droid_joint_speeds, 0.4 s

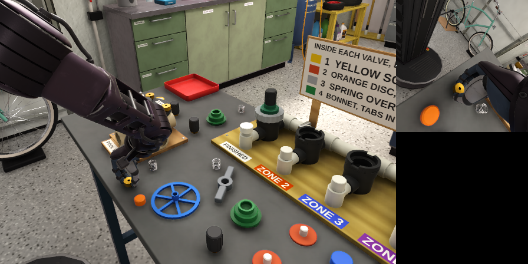R joints 15 69 -60 80 121 -50 -114, 286 -337 15, 0 0 -100, -2 100 0, 19, tips 12 21 104, 20 53 106, 5 52 106, -8 35 47, -18 35 43. Torso joints 820. Base. Camera -16 -810 471, 65 54 -53, 62 -78 -5

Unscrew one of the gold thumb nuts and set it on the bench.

[0.04, 0.21, 0.04, 0.31, -0.01, 0.02, 0.25, 0.50, 0.000, -0.020, 0.000, -0.001, 0.029, 0.000, 0.000, 0.032, -0.002, 0.000, -0.001, 0.013, -0.001, -0.005, 0.013, 0.000, 0.000, 0.000, 0.000]
